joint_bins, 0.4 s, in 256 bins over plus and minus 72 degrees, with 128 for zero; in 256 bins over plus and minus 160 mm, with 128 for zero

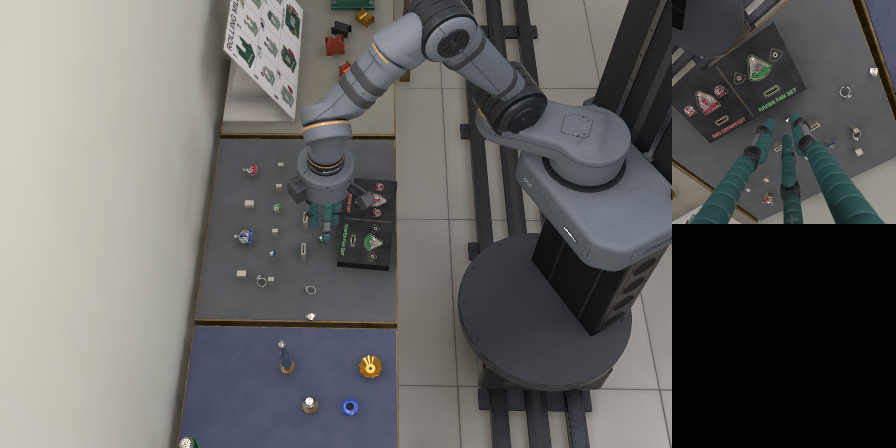R joints 49 -44 26 108 -14 50 5, 524 -155 51, 4 -2 -100, 38 93 0, 28. Torso joints 624. Base. Camera 861 611 1345, -23 -49 -84, -88 47 -3

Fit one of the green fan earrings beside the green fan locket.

136 111 113 152 120 98 94 56 128 128 128 128
